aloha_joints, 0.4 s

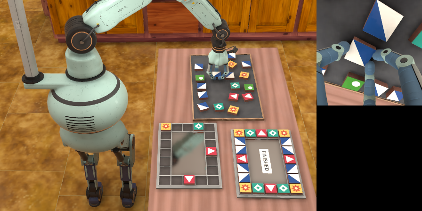R joints 73 56 84 10 38 98, 129 -556 788, -2 0 -100, -100 -2 2, 32, tips 0 -44 146, 12 8 146, -12 8 146. Torso joints 277. Base. Camera -1450 -435 2104, 72 7 -69, 6 -100 -4
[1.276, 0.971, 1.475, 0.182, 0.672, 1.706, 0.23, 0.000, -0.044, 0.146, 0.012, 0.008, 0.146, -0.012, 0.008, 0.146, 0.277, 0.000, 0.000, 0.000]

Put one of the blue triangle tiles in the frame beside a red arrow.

[1.277, 0.954, 1.482, 0.180, 0.681, 1.707, 0.12, 0.000, -0.035, 0.144, 0.010, 0.002, 0.144, -0.010, 0.002, 0.144, 0.277, 0.000, 0.000, 0.000]
